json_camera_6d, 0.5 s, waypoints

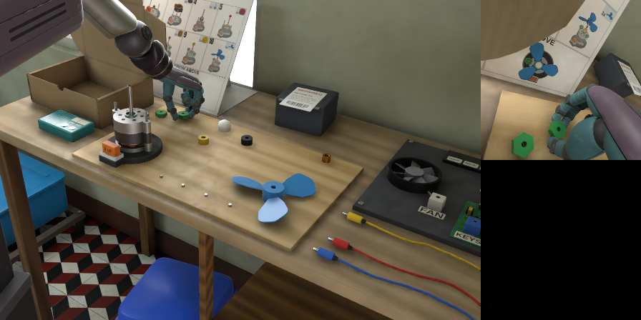R -137 -112 1264, -2 85 52, 84 -27 47, 20, tips 15 28 124, 24 63 125, 6 63 125, -10 40 62, -21 40 56. Base. Camera 583, 3 -86 -51
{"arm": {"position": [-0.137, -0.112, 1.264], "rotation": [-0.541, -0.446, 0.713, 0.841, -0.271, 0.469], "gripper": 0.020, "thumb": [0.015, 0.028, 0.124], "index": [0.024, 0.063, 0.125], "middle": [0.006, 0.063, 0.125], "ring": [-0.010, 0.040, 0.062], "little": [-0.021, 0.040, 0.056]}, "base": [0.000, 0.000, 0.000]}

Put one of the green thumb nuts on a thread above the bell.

{"arm": {"position": [-0.144, -0.156, 1.203], "rotation": [-0.562, -0.442, 0.699, 0.827, -0.278, 0.489], "gripper": 0.005, "thumb": [0.016, 0.040, 0.121], "index": [0.023, 0.056, 0.123], "middle": [0.006, 0.056, 0.123], "ring": [-0.010, 0.041, 0.057], "little": [-0.021, 0.041, 0.052]}, "base": [0.000, 0.000, 0.000]}
